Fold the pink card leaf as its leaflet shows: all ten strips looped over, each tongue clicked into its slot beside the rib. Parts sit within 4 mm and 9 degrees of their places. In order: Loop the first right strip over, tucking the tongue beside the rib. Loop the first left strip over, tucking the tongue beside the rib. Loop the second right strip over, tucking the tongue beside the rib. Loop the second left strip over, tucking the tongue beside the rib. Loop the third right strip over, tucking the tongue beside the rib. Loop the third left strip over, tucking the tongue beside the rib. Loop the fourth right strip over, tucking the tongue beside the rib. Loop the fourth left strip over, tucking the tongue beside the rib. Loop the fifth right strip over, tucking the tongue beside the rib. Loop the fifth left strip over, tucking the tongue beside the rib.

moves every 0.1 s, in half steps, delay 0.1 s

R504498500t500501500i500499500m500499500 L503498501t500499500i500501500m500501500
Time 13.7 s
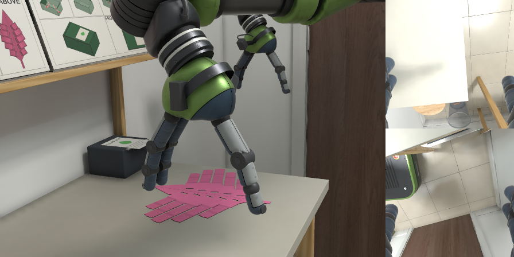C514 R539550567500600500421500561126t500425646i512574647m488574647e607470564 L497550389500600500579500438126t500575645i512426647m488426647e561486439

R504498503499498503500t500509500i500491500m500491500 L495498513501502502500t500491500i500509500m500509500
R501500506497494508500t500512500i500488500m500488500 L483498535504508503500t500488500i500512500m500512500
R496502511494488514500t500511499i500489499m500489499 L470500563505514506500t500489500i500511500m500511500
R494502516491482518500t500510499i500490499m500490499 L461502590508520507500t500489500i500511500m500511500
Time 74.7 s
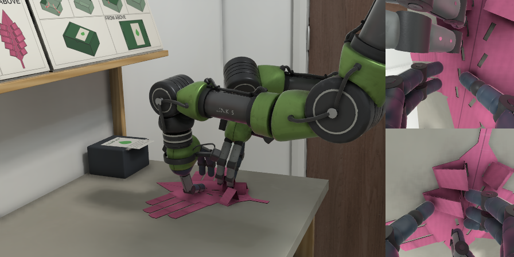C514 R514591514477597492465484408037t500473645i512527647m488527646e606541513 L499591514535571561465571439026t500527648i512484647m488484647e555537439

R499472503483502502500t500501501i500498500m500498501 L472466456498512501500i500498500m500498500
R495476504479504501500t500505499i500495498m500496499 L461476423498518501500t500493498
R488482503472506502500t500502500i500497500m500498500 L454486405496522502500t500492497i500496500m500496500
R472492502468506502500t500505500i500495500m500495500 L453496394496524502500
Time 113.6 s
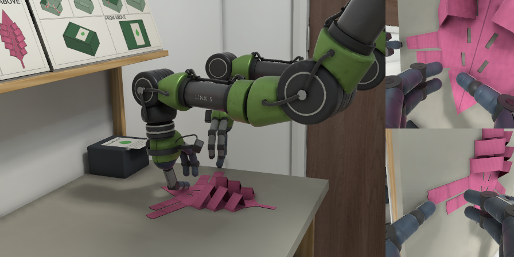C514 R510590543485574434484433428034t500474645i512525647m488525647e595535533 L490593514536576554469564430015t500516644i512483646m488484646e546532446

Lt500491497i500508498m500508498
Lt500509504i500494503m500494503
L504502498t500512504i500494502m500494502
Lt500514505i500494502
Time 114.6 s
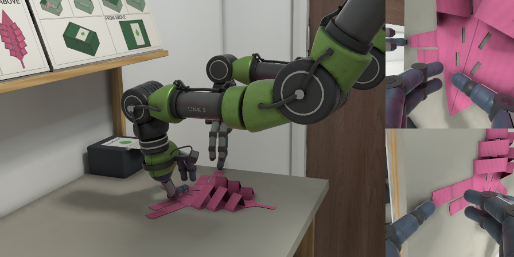C514 R510591543485574434484433428034t500474645i512525647m488525647e595534533 L489594513539570560475571434011t500511643i512484647m488484646e544531444

Lt500521505
Lt500522505
Lt500523505
R500502496 Lt500524505
R499510489 L505510496t500525505
R499512485 Lt500526505
R497506484 L506512495t500526505
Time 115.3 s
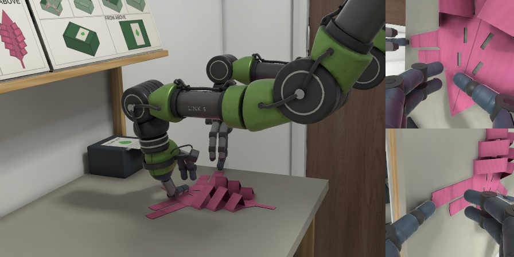C514 R510592542485574434484433428034t500474645i512525647m488525647e595535533 L489594513539570560475571434013t500514644i512484647m488484646e544531444

R497500488 L507514497t500526505
R498498492 Lt500526505
R499488494t500498501 L509514496t500527505
R499472494
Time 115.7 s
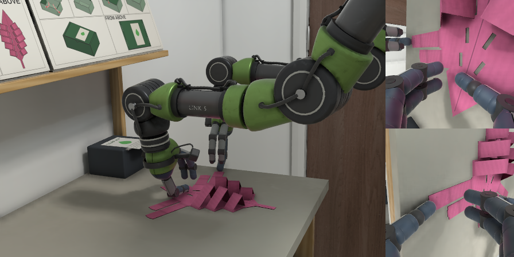C514 R510592541485574435484433428034t500474645i512525647m488525647e595535532 L490593514539570560474571434014t500515644i512484647m488484646e544531444

R499464494 Lt500527505
R499468494t500501500 Lt500527505
R498482492t500502499 Lt500527505
R497494488 Lt500527504
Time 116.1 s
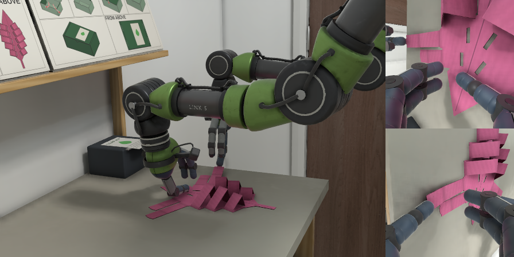C514 R509587540485574435484433428037t500472646i512526647m488525647e595535532 L490593514539570560474571434016t500516645i512484647m488484646e544531444

R496498487t500502499 Lt500527504
R497496488t500502500
R499494498
R502494514 Lt500528504
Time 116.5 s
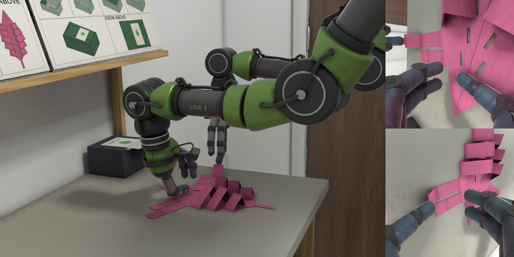C514 R509586539485574435484433428034t500474645i512526647m488525647e595535531 L490593514539570560474571434016t500517645i512484647m488484646e544531444

R505506524
R504530522
R504540513t500499500
R503530505
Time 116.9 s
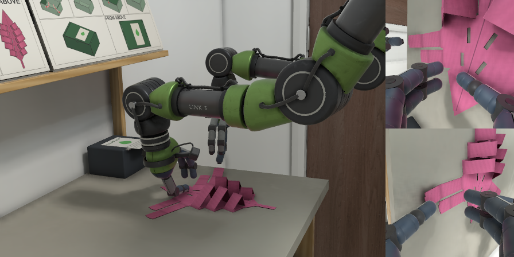C514 R510588542485574434484433428034t500475645i512526647m488525647e595535533 L490593514539570560474571435016t500517645i512484647m488484646e544531444

L508520494
hold
hold
Lt500529504
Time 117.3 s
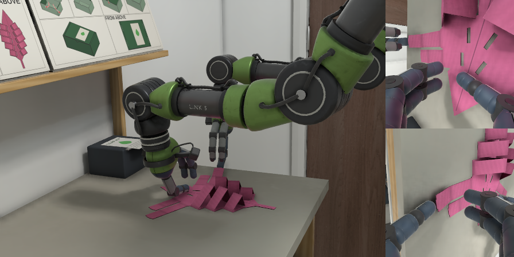C514 R510591542485574434484433428035t500474646i512526647m488525647e595535533 L490593514539570560474571435016t500517645i512484647m488484646e544531444

R498502496
R497504488
R495502485
R498494486
R497484490
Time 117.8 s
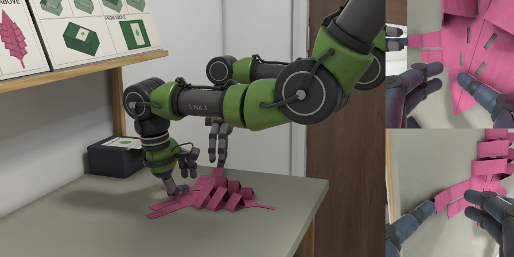C514 R509591541485574435484433428035t500473646i512526647m488525647e595535532 L490593514539570560474571434016t500517645i512484647m488484646e544531444

R498474492
R497466488500502500500
R498460481502504504500 Lt500530503
R496454473501508506500
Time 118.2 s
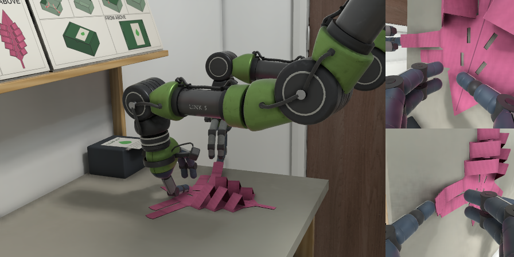C514 R509587539484574435483433428035t500473646i512526647m488525647e596535531 L490593514539570560474571434016t500517645i512484647m488484646e544531444

R496450469498510510500 L506520495
R493448463496510511500 Lt500530504
R493450457495506509500 L506518495
R489454450492502506500
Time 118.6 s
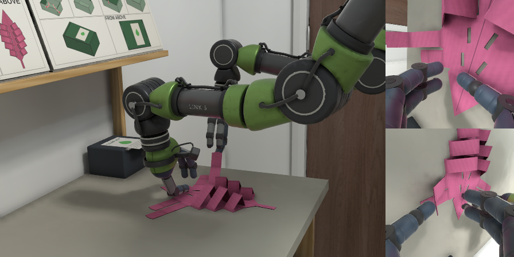C514 R508579535477573436483432429035t500473646i512526647m488525647e598537529 L490593514539570560474571434017t500517645i512484647m488484646e544531444

R486460444488500503500 L505516496
R486468444485498501500
R486478444482496500500 L505514496
R491494458484496499500
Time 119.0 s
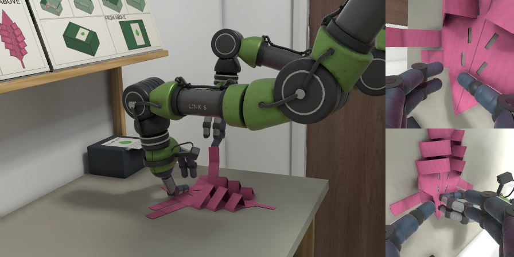C514 R506571524475568431485427434035t500473646i512526647m488525647e598537527 L490593514539570560474571434017t500518646i512484647m488484646e544531445

R495514476486494498500 L502514495
R497530488488496499500 L502512495
R493538490490496498500 Lt500528503
R489542486493496499500 L500512496
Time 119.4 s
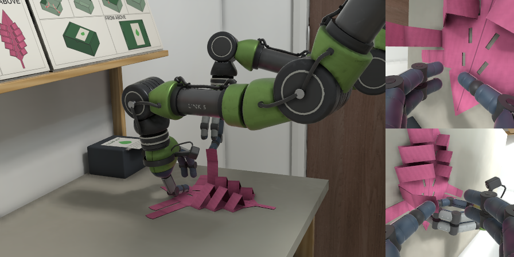C514 R505574520478562425486421440035t500473646i512526647m488525647e597536527 L490592514539569560475571434018t500519646i512484647m488484646e544531445

R486540480494498501500 L500510496t500527503
R488532479504500500500 Lt500526503
R491518482519502498500
R495506485533504495500 Lt500524503
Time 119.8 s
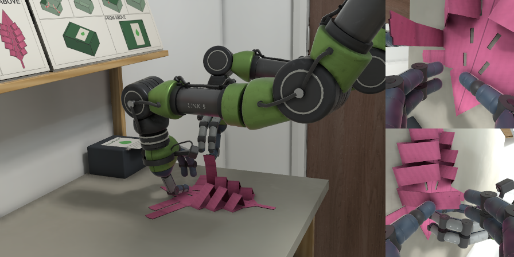C514 R503580517479561424486421440035t500474645i512526647m488525647e595536526 L490592514540569560475571434020t500521646i512484647m488484646e543531445

R498502486539504494500
R499502485542504495500 Lt500523503
R498502487542502495500 Lt500522503
R498502487542502495500
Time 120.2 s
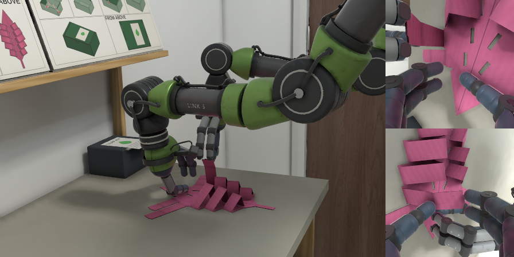C514 R502581515480576438483435426035t500474645i512526647m488525647e595536523 L489592514540569560475571434020t500521646i512484647m488484646e543531445

R499502489542502495500 Lt500521503
R499504489543504497500 Lt500520503
R497506490543504497500i500499500
R497508490543502497500 Lt500519503
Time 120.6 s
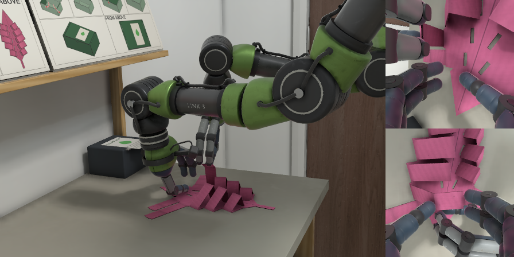C514 R502582513481591462480459411035t500474645i512526647m488525647e594536516 L489592514540569560475571434020t500520646i512484647m488484646e543531445

R497510490543502497500
R501516493535506499500 Lt500518503
R505526496524512504500
R508534503511516508500i500498500 Lt500517503
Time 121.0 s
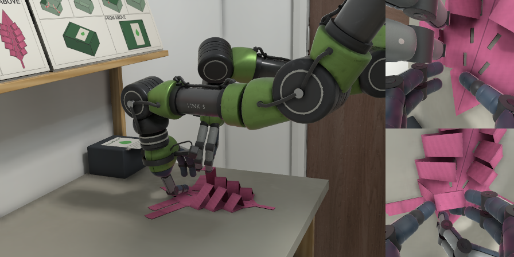C514 R502584513482597485477481405035t500474645i512526647m488525647e593535512 L489592514540569560475571434019t500520646i512484647m488484646e543531445

R511538508497518512500
R510534511494518512500i500499500 Lt500517503
R506526508499514507500 Lt500516503
R504518503504510500500
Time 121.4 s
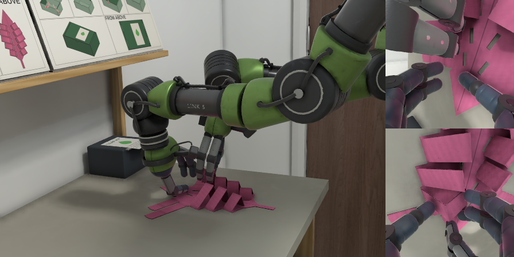C514 R503590514474596488468480407034t500474645i512525647m488525647e597537513 L489592514540569560475571434019t500520646i512484647m488484646e543531445

R502510499
R500504500 Lt500515503
hold
Lt500515503
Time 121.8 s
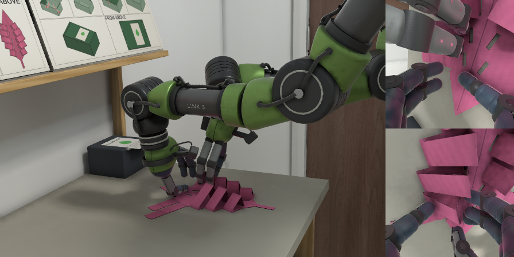C514 R503592514475596491465482408034t500474645i512525647m488525647e597537512 L489592514540569560475571434018t500519646i512484647m488484646e543531445

hold
Lt500514503
hold
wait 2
R500508496513500496500 Lt500514503
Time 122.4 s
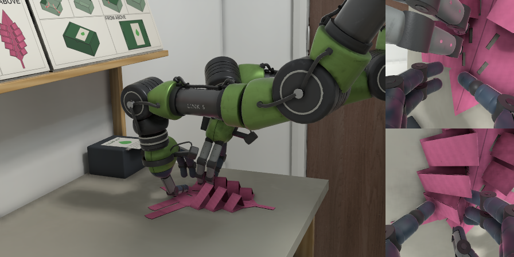C514 R503592514475596491465482408034t500474645i512525647m488525647e597537512 L489593514540569560475571434018t500519646i512484647m488484646e543531445

R497512490522502491500
R497510490522502491500
Lt500513502
R500504500
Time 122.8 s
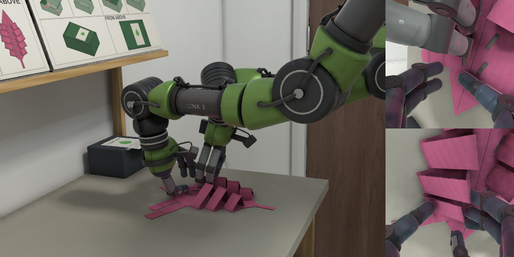C514 R503594513479598502464494407035t500473645i512525647m488526647e593535510 L489593514539570560475571434018t500518646i512484647m488484646e543531445

R502504504
Lt500513503
R503504505
R501502502m500499500
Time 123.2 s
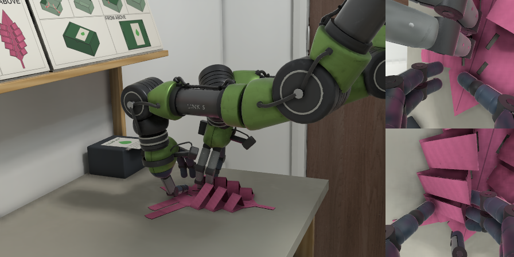C514 R503594514479598503464495407035t500473645i512525647m488526647e593535510 L489593514539570560475571434017t500518645i512484647m488484646e543531445

R500500500498500501500
R501500497496500502500m500498500
R501500497493500503500
Rt500501500 Lt500512503
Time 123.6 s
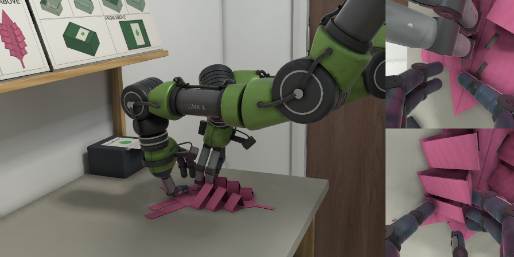C514 R503594514478598501464493407036t500473646i512525647m488526647e594536510 L489593514539570560475571434017t500518645i512484647m488484646e543531445

hold
Rt500502500
hold
Rt500503500
Rt500501500i500502500m500501500
R500494500494498501500 L504504498
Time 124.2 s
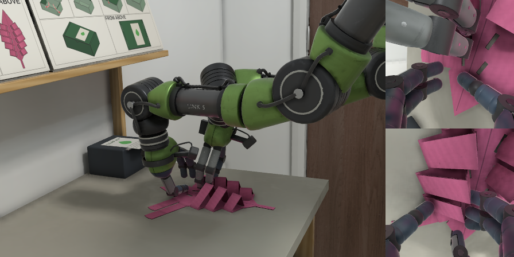C514 R503594514478597500464491407036t500472646i512525647m488526647e594536510 L489593514539570560475571434017t500518645i512484647m488484646e543531445

R499486498487498500500 L502500499
R500478500482502500500m500501500 L499482503
R499472503482504500500 L495464503500504500500t500511503
R499472503482506500500t500499500 L482460482499508503500t500508502
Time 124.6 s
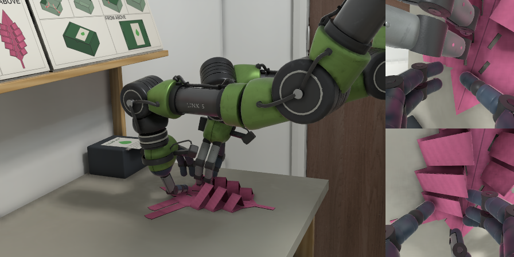C514 R502591513478597491463483408037t500473646i512527647m488527647e594536512 L489590514540570560475571434026t500527648i512484647m488484646e543531445

R500472504481508498500t500501500i500499500m500499500 L469466455500514504500t500499499i500497500m500497500
R495476503477510498500i500498500m500498500 L459478424499522507500t500493497
R488482503470510499500t500505500i500495500m500495500 L449486404500528509500t500495497i500495500m500495500
R474492501464512499500t500506500i500495500m500495500 L447496395501530511500t500497498i500497500m500497500
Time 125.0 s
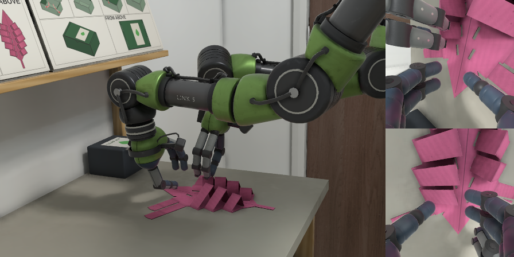C514 R502587514478596482459474413035t500474646i512526647m488526647e593536513 L483586505543571556467570437026t500524647i512481647m488481646e541530443

R460502499461512501500t500506500i500495500m500495500 L449502394503530510500t500501499i500495500m500496500
R444508489461512501500t500506500i500495500m500495500 L456508399503528510500t500502500i500497500m500497500
R439514479460510504500t500501500i500499500m500499500 L461512410502526508500t500503500i500496500m500496500
R446522475461510506500t500509497i500493498m500493498 L473514431502524508500
